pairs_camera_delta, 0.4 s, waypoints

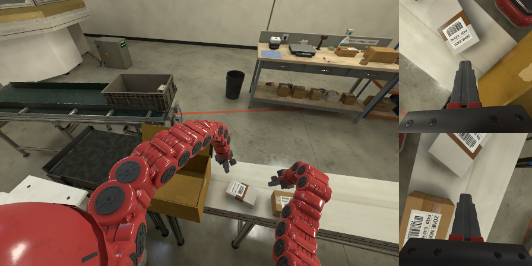R 371 265 838, -18 47 86, -5 -88 47, 0. L 146 199 857, 23 74 63, -83 49 -27, 0. Camera 946, 0 -71 -71

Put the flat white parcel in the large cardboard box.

R: position x=-31 y=+8 z=-43 rotation rx=+1.3 ry=-0.1 rz=+11.7 | L: position x=+5 y=+6 z=+4 rotation rx=-1.7 ry=-4.1 rz=-2.2
